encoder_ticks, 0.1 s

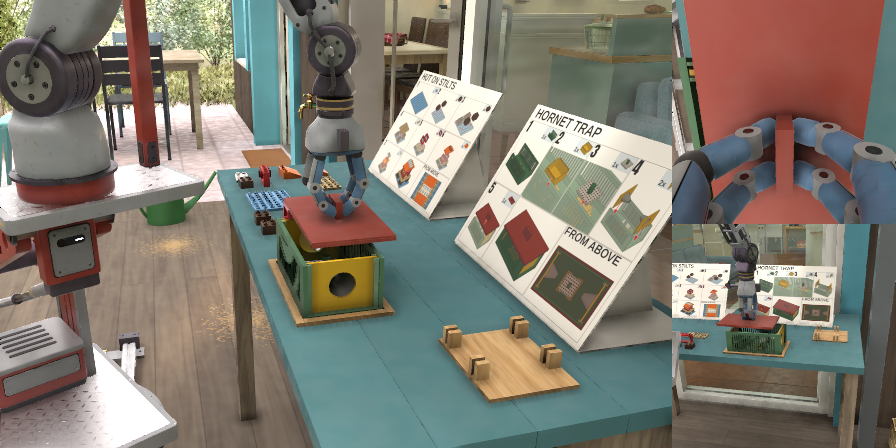R joints -40 30 119 1 31 -26, 636 308 129, 0 1 -100, 42 91 1, 6, tips 19 -10 146, 18 12 146, -18 11 146, -18 -11 145. Torso joints 433. Base. Camera 1406 -368 466, -71 62 -34, 66 75 0
1593,2387,3400,2061,2402,1753,6,19,-10,146,18,12,146,-18,11,146,-18,-11,145,433,0,0,2048

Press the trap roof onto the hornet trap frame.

1637,2386,3409,2060,2394,1709,0,19,11,135,18,-16,130,-18,-18,129,-18,17,130,433,0,0,2048
